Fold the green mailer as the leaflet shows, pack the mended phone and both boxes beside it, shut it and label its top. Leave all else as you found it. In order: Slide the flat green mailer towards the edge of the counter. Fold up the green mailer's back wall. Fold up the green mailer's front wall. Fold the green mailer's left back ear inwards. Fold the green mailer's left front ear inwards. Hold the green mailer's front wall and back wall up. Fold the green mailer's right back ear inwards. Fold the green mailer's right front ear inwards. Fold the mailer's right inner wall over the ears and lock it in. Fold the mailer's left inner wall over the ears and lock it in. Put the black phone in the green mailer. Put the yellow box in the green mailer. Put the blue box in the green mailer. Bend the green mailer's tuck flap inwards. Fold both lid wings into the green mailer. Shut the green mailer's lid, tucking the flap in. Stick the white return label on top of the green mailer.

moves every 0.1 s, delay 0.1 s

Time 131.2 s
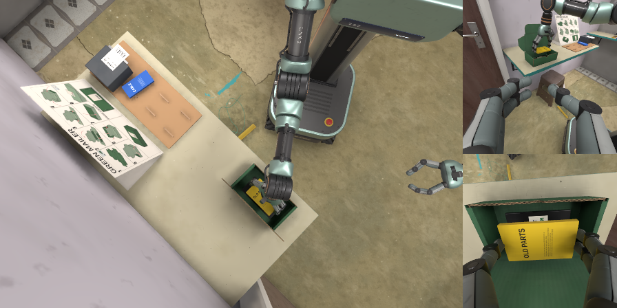C582 R530844262492599491571499429110t500435646i512562647m488563647e547789347 L647816276407534486486500599026t500522645i512479647m488479647e721789361

hold
hold
hold
hold
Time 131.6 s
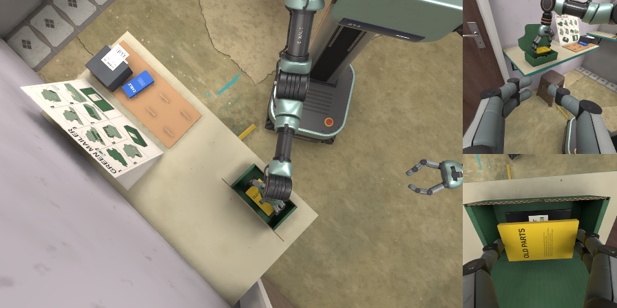C582 R530844262492599490571499429110t500435646i512562647m488563647e547789347 L647816276407534486486500599026t500522645i512479647m488479647e721789361

R501504502
R502511503
R502517503
R500520502
R499521502
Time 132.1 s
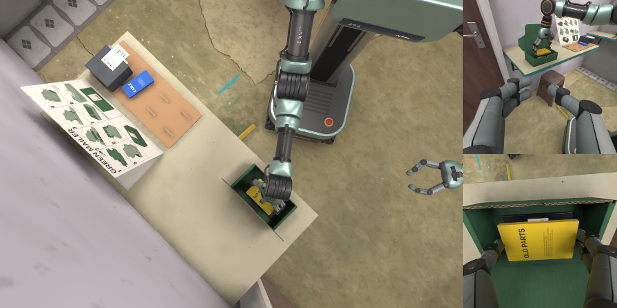C582 R531848262492599491571499429110t500435646i512562647m488563647e547789347 L647816276407534486486500599026t500522645i512479647m488479647e721789361

R499519502
R499515501
R500510501
R500506501
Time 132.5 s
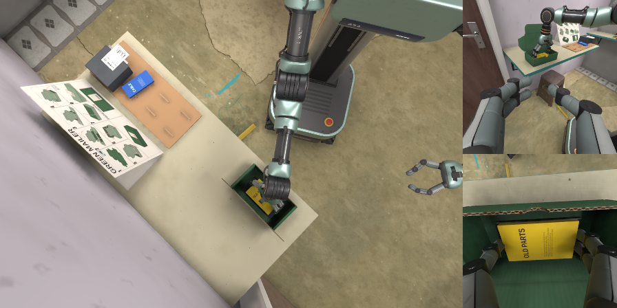C582 R531857263492599491571499429110t500435646i512562647m488563647e546789347 L647816276407534486485500599026t500522645i512479647m488479647e721789361

R500504502
hold
R499500502
hold
